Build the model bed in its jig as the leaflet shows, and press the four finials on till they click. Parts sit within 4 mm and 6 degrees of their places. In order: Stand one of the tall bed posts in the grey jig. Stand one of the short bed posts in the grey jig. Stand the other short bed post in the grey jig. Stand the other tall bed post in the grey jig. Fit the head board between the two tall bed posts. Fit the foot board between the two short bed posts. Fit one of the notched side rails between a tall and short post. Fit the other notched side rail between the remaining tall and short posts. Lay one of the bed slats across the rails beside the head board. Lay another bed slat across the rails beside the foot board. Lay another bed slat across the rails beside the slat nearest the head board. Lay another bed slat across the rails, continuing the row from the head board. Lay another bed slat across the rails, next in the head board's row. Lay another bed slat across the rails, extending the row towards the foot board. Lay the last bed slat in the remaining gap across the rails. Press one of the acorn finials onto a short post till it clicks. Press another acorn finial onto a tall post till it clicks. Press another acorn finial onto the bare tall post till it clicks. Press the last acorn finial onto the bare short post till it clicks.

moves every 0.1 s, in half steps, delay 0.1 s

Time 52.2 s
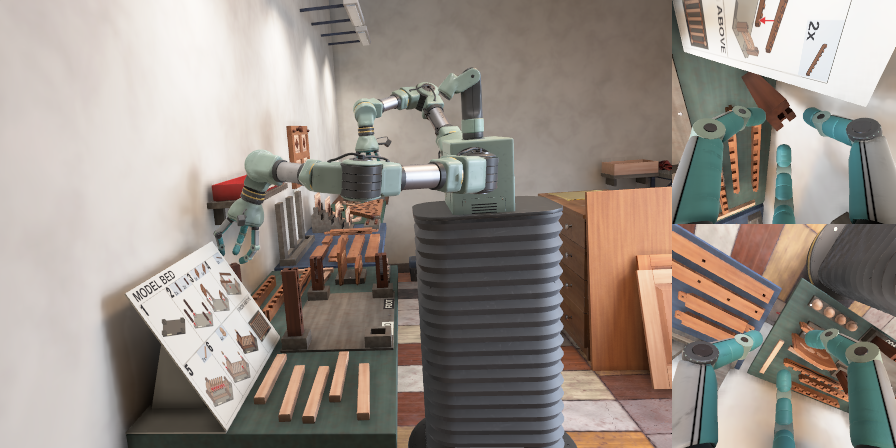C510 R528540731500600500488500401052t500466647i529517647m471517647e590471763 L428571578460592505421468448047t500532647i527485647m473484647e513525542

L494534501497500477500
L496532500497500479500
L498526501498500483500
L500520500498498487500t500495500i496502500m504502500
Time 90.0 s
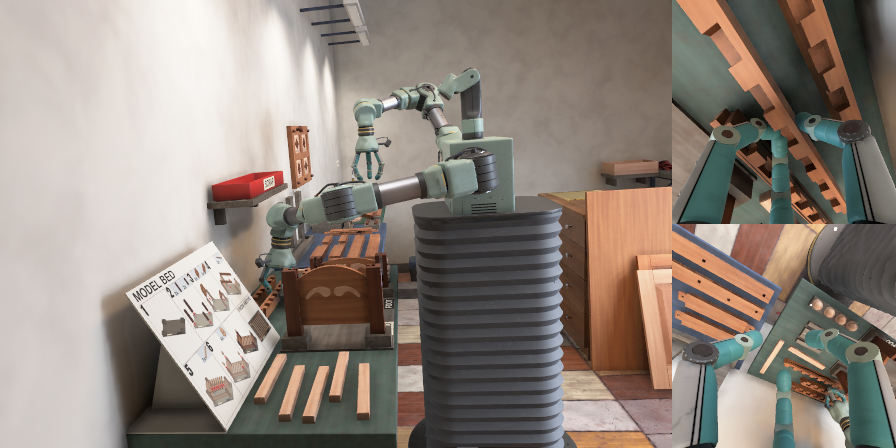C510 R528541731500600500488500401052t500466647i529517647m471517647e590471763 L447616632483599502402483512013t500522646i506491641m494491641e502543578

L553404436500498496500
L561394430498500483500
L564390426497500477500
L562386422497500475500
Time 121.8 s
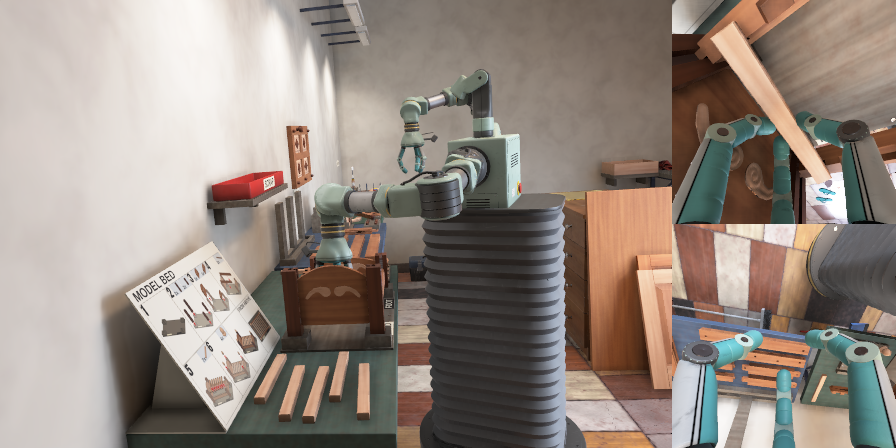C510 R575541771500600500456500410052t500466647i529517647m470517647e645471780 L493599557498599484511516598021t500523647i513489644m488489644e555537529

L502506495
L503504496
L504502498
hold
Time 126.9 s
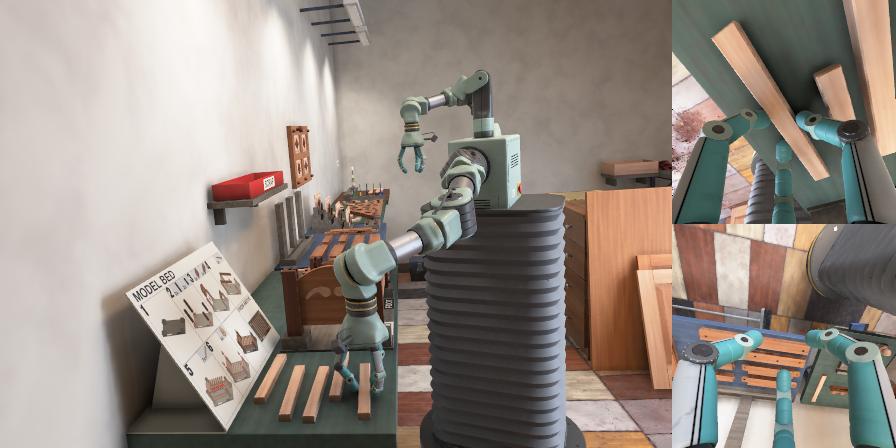C510 R575540771500600500456500410052t500466647i529517647m470517647e645472780 L507621486500600501400500506031t500523647i520488647m479488647e562548528

Lt500493498i497503498m503502498
Lt500489496i493505496m506504496
L504494503t500488496i491507495m509506495
L504470509500498500500i491508495m507507496
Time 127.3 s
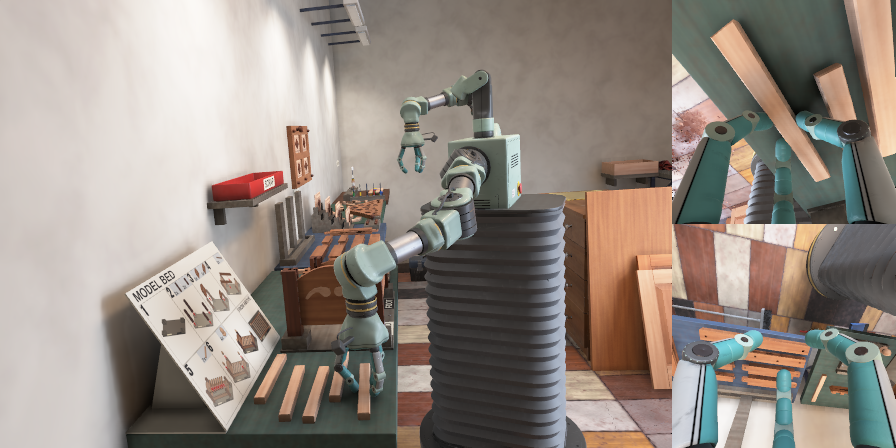C510 R575540771500600500456500410052t500466647i529517647m470517647e645472780 L507622486500600501400500506027t500523647i517488646m482488646e562549528

L504442518500492500500i494508496m505507497e526484489
L505410533503484501500t500490496i496508497m503507498e539472485
L508390547505478502500e547474486
L510376562507474501500
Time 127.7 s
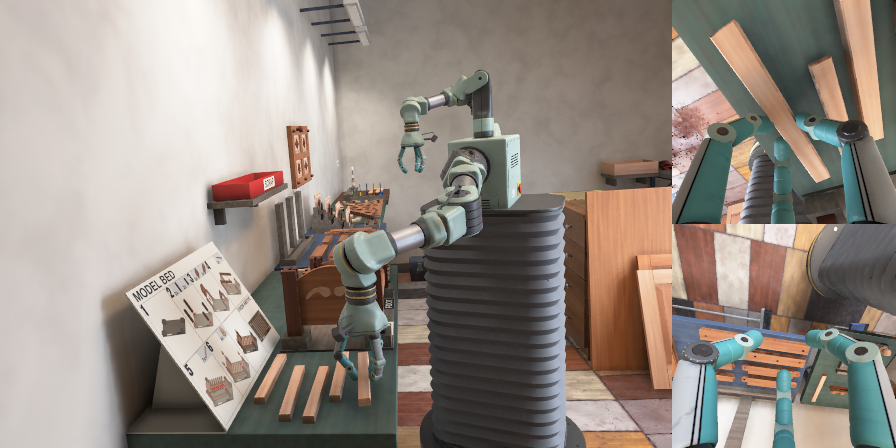C510 R575540771500600500456500410052t500466647i529517647m470517647e645472780 L507614489499600501400499502023t500522647i514489645m485489645e566546527

L509370569508470503500i497508498m502507498
L509370576509468500500
L509372581509466500500i494506496m506505497e526466494
L508378589509466500500e520464495
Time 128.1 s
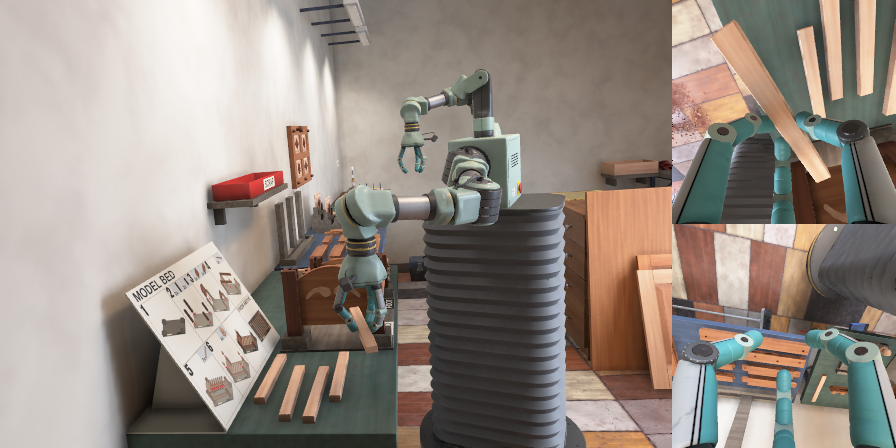C510 R575541771500600500455500410052t500466647i529517647m470517647e644471780 L509592500497600505401498484023t500523647i514489645m485489645e575540524

L509388596509464500500e518462496
L509402609508462498500e513456496
Re498500501 L508420621505460497500e506462499
L508444634502460495500e494476501
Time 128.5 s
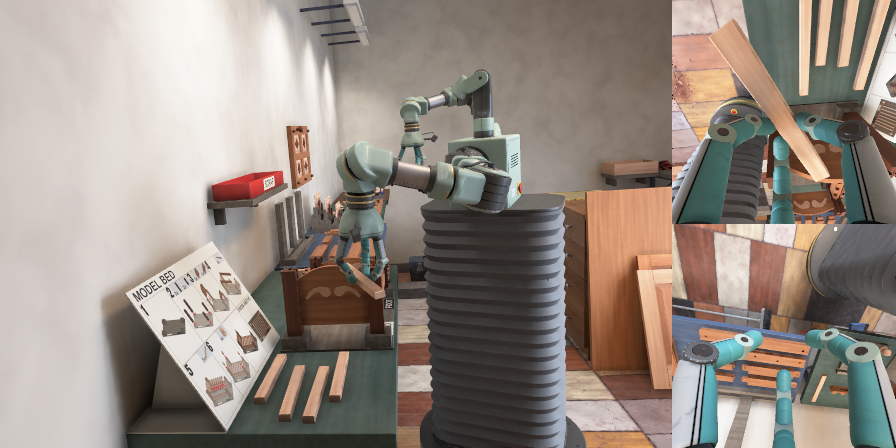C510 R575540771500600500456500410052t500466647i529517647m470517647e644471780 L510572517496600509407499463021t500522647i512489644m487489644e579533523

L506466644499458494500e483492502
L505486649499458494500e466504503
L503500650497458495500e449514505
Re499500498 L500514649497458495500e434524510
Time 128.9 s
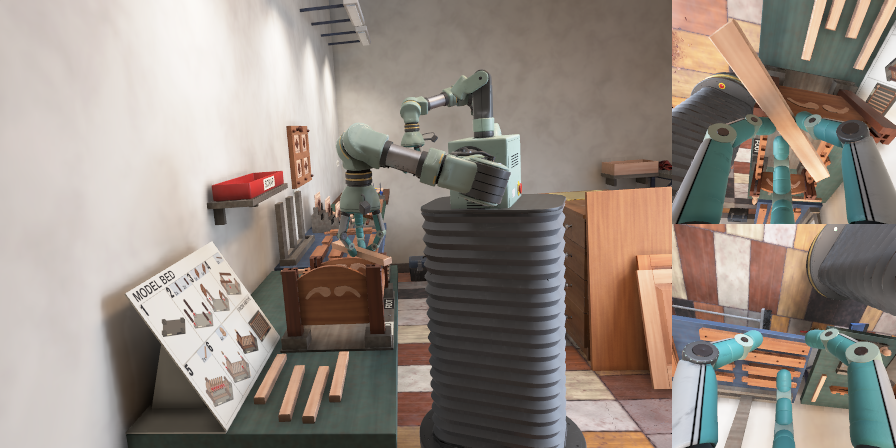C510 R575541771500600500456500410052t500466647i529517647m470517647e644472780 L510565542497600507419501441021t500522647i512489644m487489644e577530524

L497524647498458496500
L491532645501458497500
L490540643501458497500
L488546642501460497500i496507498m503506498
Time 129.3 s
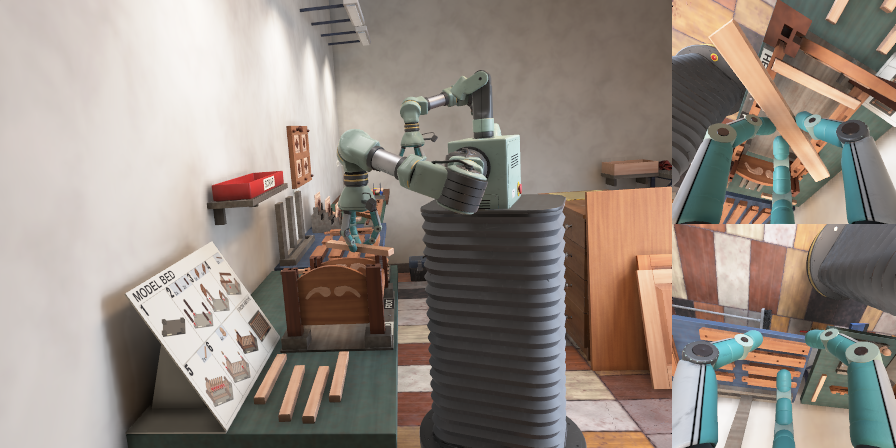C510 R575540771500600500456500410052t500466647i529517647m470517647e644472780 L510569568498600504437502423021t500522647i512489644m487489644e564534526

L487550640502460499500
L484552639502460499500
L483554638503460501500
L481556634504462498500
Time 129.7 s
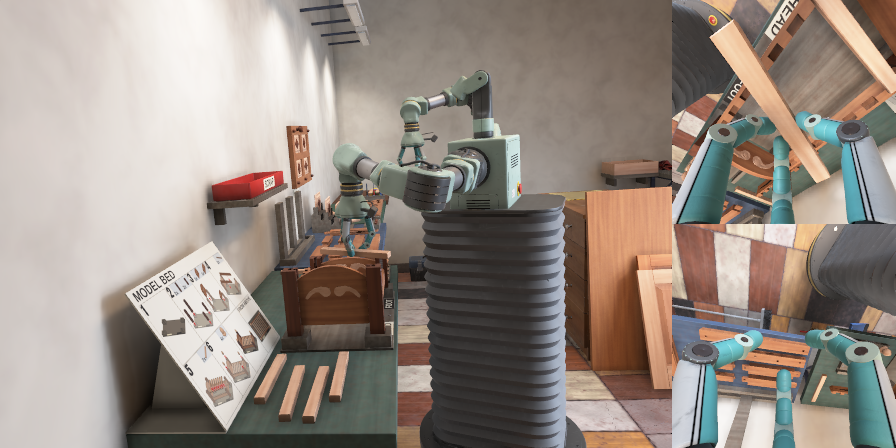C510 R575541771500600500456500410052t500466647i529517647m470517647e645472780 L507578592498600504457502410021t500522647i512489644m487489644e546532533

L481554628504464500500e392476580
L482550612504468500500
L483546593503472501500
L487546569503480501500
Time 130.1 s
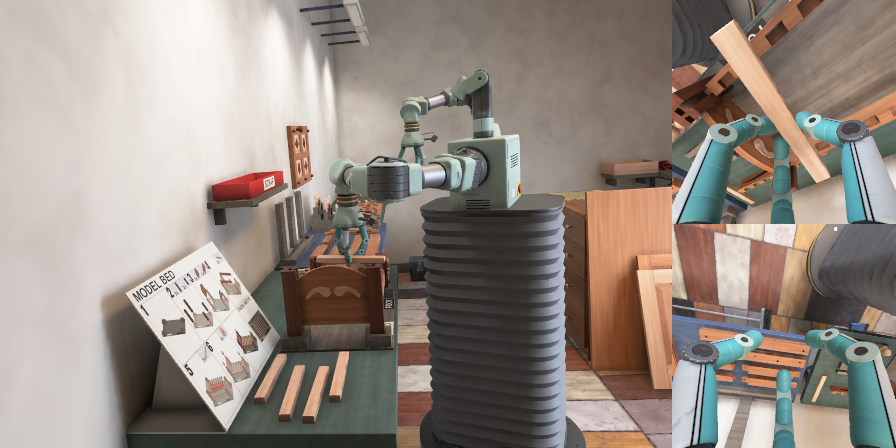C510 R575540771500600500455500410052t500466647i529517647m470517647e645471780 L504588615498600504478504403021t500522647i512489645m487489644e527528546

L492542546503486501500
L496528524503492501500
hold
L501500502
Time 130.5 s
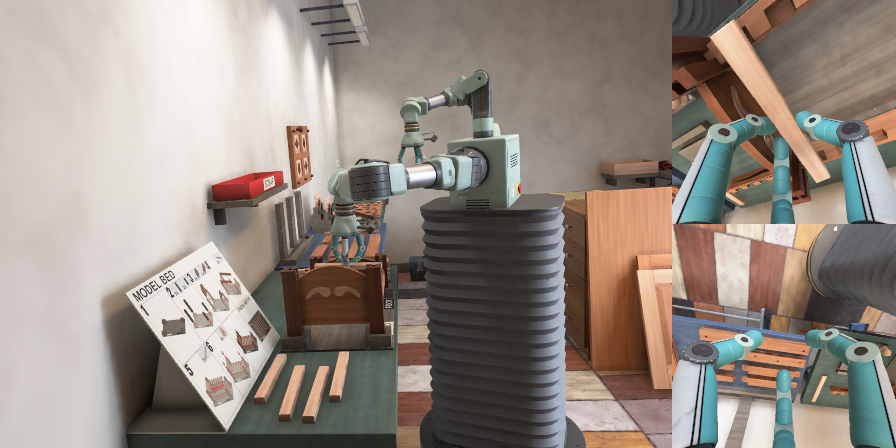C510 R575541771500600500456500410052t500466647i529517647m470517647e645471780 L502595625497600505488505401021t500522647i512489645m487489644e519529554

hold
hold
L500502500
L497506499m502507498
L497510499502498499500
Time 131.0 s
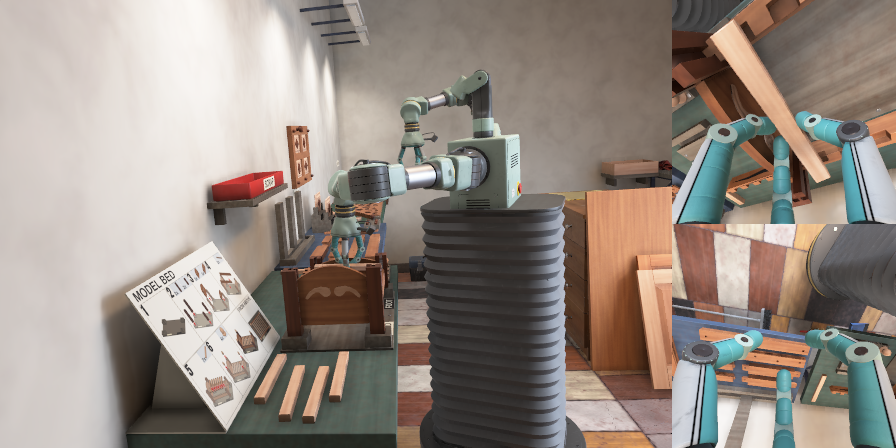C510 R575541771500600500455500410052t500466647i529517647m470517647e645471780 L501596625497600505488505401021t500522647i512489645m487489644e519529554

L499510498i496506497m504505497
L504508498
L505504497499500498500
L505502497498500496500
